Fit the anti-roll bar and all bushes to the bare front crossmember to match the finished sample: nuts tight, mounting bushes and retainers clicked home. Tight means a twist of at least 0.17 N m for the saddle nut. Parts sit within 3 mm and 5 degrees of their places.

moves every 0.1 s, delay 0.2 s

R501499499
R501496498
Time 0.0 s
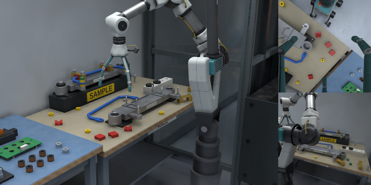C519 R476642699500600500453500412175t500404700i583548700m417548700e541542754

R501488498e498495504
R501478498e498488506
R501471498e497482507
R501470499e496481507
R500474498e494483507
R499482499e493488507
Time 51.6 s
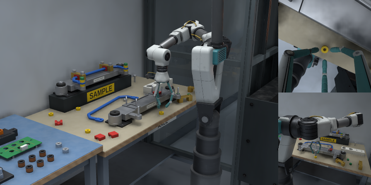C519 R529695767501600500561500579040t500473700i523513699m477513699e577597837

hold
R500504499
R500509500501500501500
R500515500
R501518500
R501517499
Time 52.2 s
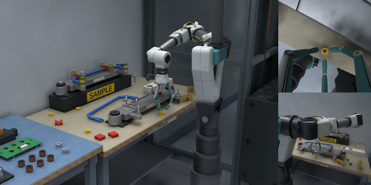C519 R529698767500600500561500579040t500473700i523513699m477513699e576598837

R500514499
R500508498
R500504498
hold
Rt500503500i498499500m502499500
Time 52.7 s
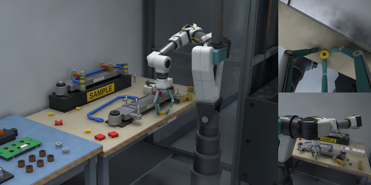C519 R529704767500600500561500579040t500473700i523513699m477513699e575602837

Rt500506500i496497500m504498500
hold
Rt500506500i496498500m504498500
Rt500506500i496498500m504497500
Rt500506500i496498500m504497500
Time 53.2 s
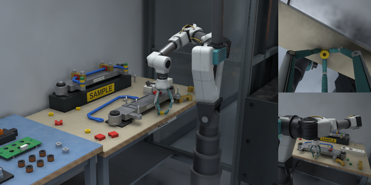C519 R529704767499600500561500579031t500479700i519511699m481511699e574602837

Rt500506500i496498500m504497500
Rt500504499i496498499m504498499
Rt500508497i490494496m510494496
Rt500513494i483490493m517490493
Rt500514495i482489493m518489493
Rt500513495m517490493
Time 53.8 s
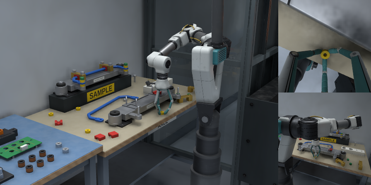C519 R529704767499600500561500579023t500484700i516510700m484510700e574602837

Rt500512496
hold
Rm517490493
hold
hold
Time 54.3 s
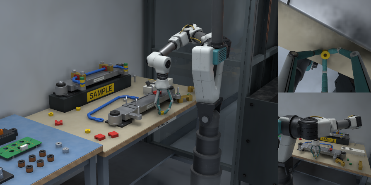C519 R529704767499600500561500579021t500486699i516509699m485509699e574602837

R501492499
R501483501
R505470506e521484504
R508461512
R514450518
R517443523
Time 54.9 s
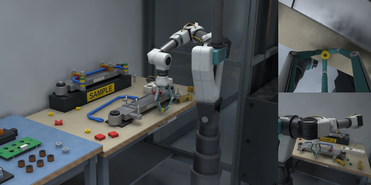C519 R530698768499600500561500579021t500486699i516509699m485509699e577600838

R519442527
R520447530
R524459536
R528472543i482491493m517491493
R532485550
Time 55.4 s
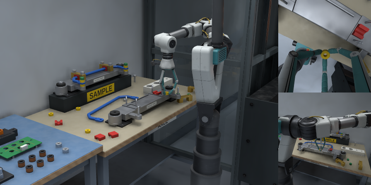C519 R537676780499600500561501579021t500486699i516509699m485509699e598593840

R535495555
R535502555
R534506552
R527507540
R519506528
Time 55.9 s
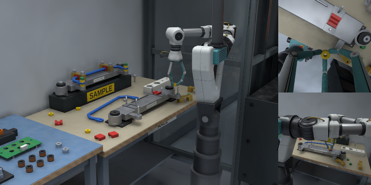C519 R550672802499600500561501579021t500486699i515510699m485510699e629600837

R510503514
hold
R501499500
hold
hold
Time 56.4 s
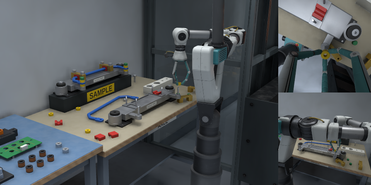C519 R556674812499600500561500579021t500486699i515510699m485510699e642606833

R498504498
R497508497
R497511497501501501500
R498512497t500511497i481490493m518491494
R500515497
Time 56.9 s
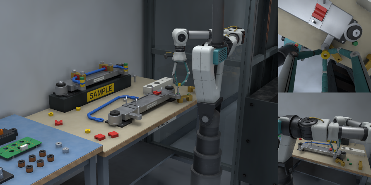C519 R555676812499600500561500579021t500486699i515510699m485510699e642605833

R501520498500500500500
R501525499
R500527499
R501523499
R500517498t500508498i486493495m514493495
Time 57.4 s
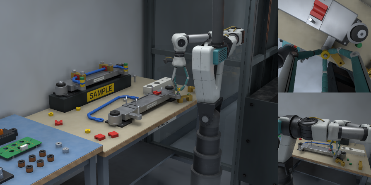C519 R555684811499600501561500579021t500486699i515510699m484510699e641606833

R500508499t500503499i495498498m505498498
Rt500499500i501500500m499500500
Rt500499500i501501500m499501500
Rt500498500i501501500m499501500
Rt500498500i502501500m498501500
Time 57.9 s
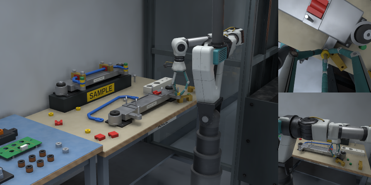C519 R555690811499600501561500579024t500484699i517510699m483510699e641606833

Rt500493500i505503500m495503500
Rt500493500
Ri502501500m497501500
Rt500498500m500499500
Rt500499500
hold
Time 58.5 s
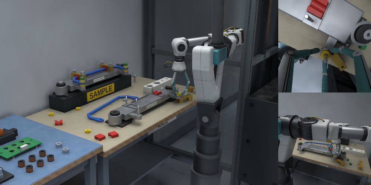C519 R555690811499600501561500579037t500476699i522513699m478513699e641606833

hold
R500494498
R500486498
R500471498
R500458498
R500450499500500499500
R500448498
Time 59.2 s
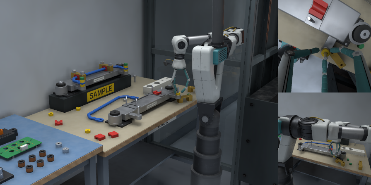C519 R555685811499600501561500579037t500475699i521513699m479512699e641606833

R500458499
R500469498
R500483498500500499500
hold
hold
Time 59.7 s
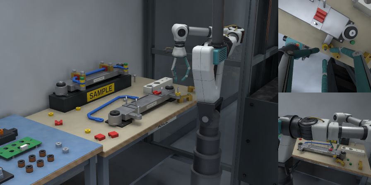C519 R555667811499600501561500579037t500475699i521513699m479512699e640604834

hold
B500500501
B504504508
B510511521
B516519537
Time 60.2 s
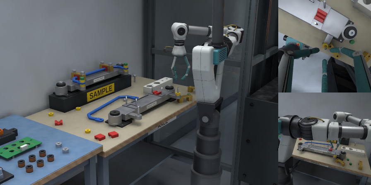C519 R555666811500600501561499579037t500475699i521513699m479512699e639604834

B522527552
B527533563
B530537571
B531538576
B531538576
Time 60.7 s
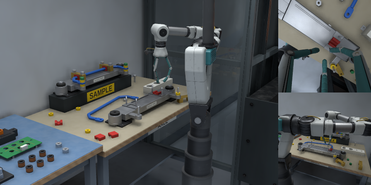C519 R522666798500600501547500588037t500475699i521513699m479512699e606603835

B530536572
B527532564
B522526554
B517520540
B510512524
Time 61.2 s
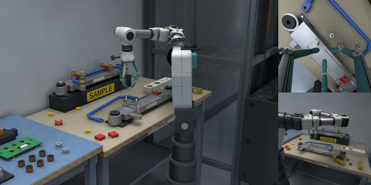C519 R478666767500600501524499597037t500475699i521513699m479512699e550604824

hold
hold
hold
hold
hold
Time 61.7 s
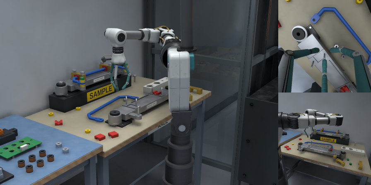C519 R469666760500600501518499598037t500475699i521513699m479512699e535604819

hold
hold
hold
hold
hold
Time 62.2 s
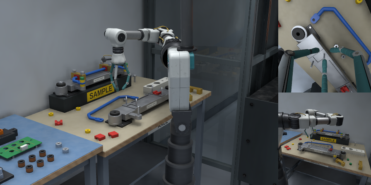C519 R469666760500600501518499598037t500475699i521513699m479512699e534604818

R495499496500499500500t500495500i504502500m496503500
R487499493500497500500t500490500i509505500m491505500
R471499487500493500500
R457499482500490500500t500494500
R446498477500488500500t500498500m498501500
R441499474500487500500
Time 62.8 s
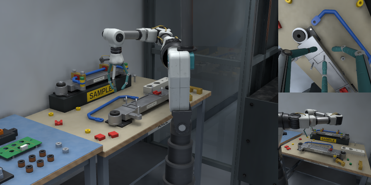C519 R465666758500600501515499599054t500466699i529517700m471516699e529602818

R439498473500486501500e441487480
R438499472500485501500e442487477
R438498473500485501500
R438500473500486501500
R438504474499487501500
